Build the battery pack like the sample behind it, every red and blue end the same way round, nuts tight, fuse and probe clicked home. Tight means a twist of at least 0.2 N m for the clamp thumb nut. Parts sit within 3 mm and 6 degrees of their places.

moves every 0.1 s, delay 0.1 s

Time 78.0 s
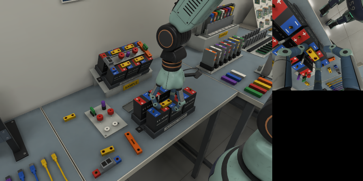C538 R531615375504600495459497409055t500460647i526515644m469519646e567483341

R500495500i505503501m494502501
R499486500
R496474498500503500500t500504500m501500500
R489465494501507500500m503499500
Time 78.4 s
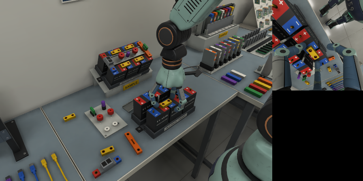C538 R531613375504600495459497409068t500456647i533519646m462521647e569483340

R479471488501513500500t500504500
R466491483502521501500m502499500
R458509480502526501500
R457519479502527501500
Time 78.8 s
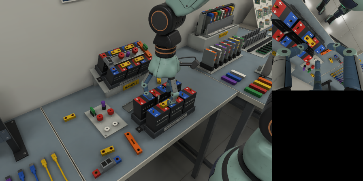C538 R522602371502600497442499418064t500460647i534519646m465520647e572481335

R458522480502526501500
R458523479502526502500
R457524479502527503500
R458524479502526503500m501500500
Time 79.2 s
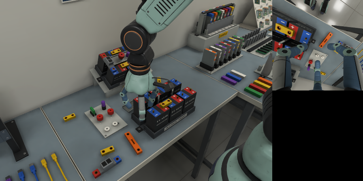C538 R503611363501600500415501447064t500460647i534520646m465520647e558485339

R459523480502526503500
R458523479502526503500
R462523481501524503500
R470522485501519503500
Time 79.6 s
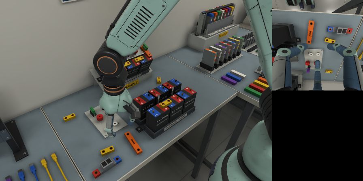C538 R485621355499600504401500484064t500460647i534520646m466520647e542493340

R480521490500513502500
R490520495500507501500
R497515498
R500507500500500501500
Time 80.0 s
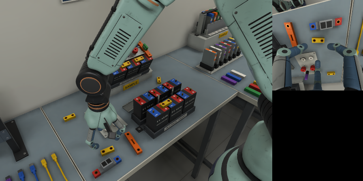C538 R476630351499600505400498504064t500460647i534520646m466520647e531500339

hold
hold
hold
R500506500
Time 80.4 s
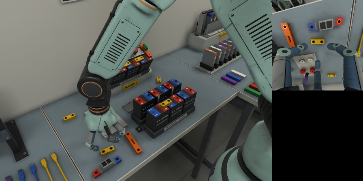C538 R476631351498600505400497504063t500460647i534520646m466520647e530500339

R500513500
R500518500
R499518500t500506500i495497500m506496500
R500516500t500502500i499499500m502498499
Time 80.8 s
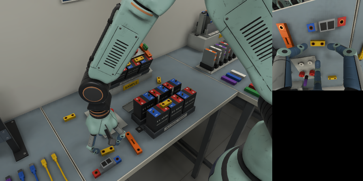C538 R476636351498600505400497504063t500460647i534520646m466520647e527503340

R500512500t500505499i494497499m507496498
Rt500505500i496498500m505497500
R500502500
Rt500499500i501501501m503498501
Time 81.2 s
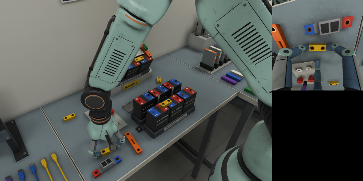C538 R476641351498600505400498504052t500465646i530517646m472516646e524506341

Rt500502500i499499500m501500500
Rt500505498i495496498m505497498
Rt500510497i491494497m508495496
R500499500t500510497i489492496m509495496
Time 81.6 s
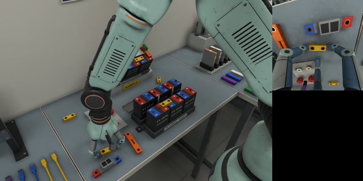C538 R476641351498600505400497504049t500466647i529518646m475515646e524506341

R500489500
R500478501i491490497
R503465503i492489497
R507456507500499500500m501499500
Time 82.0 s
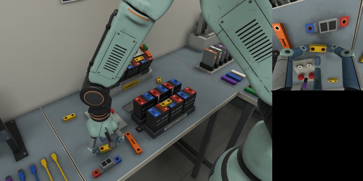C538 R476637351498600505400497504040t500468646i526519646m483510643e527503340

R513454515500498500500
R519458523500498500500
R524467530500497499500
R527475535500496499500
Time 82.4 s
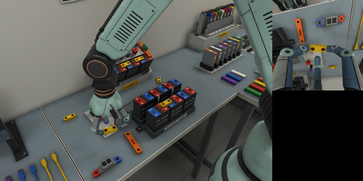C538 R481618357497600505400497502039t500468646i526519646m484509642e542493340

R530484539500495499500i493488497
R532491541500495499500
R533495542500496499500
R533496542500496500500
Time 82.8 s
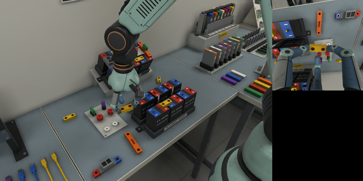C538 R494610372497600504400497495039t500468646i527518646m484509642e553488342

R532496541501495500500
R531496539501495499500
R526497532501496499500
R520499525501497500500
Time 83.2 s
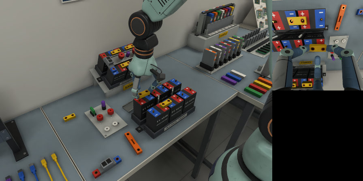C538 R509608389496600504401497488039t500468646i527518646m484509642e560486346

R512505516
R505511507500499499500i493488496
R501509502
hold
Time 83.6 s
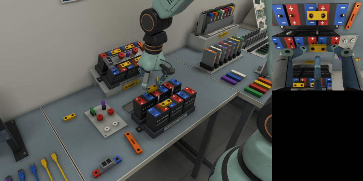C538 R515610396496600504401497485039t500468646i527518646m484509642e561487349

hold
hold
R500501500500500499500
R500501500499499498500
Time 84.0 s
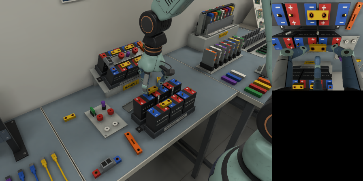C538 R515611396497600504401497485040t500468646i527518646m484509642e560487349

R500502500498498498500
R500504500
R500505500
R500504500
